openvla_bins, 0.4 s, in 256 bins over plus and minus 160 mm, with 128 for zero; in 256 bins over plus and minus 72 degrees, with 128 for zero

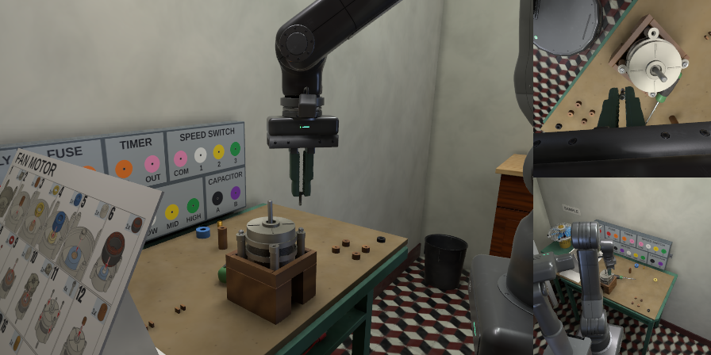R 58 18 631, 1 97 25, -100 3 -8, 8. Base. Camera 381, -1 -97 -24

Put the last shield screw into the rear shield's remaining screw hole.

102 132 88 128 128 128 0 128 128 128
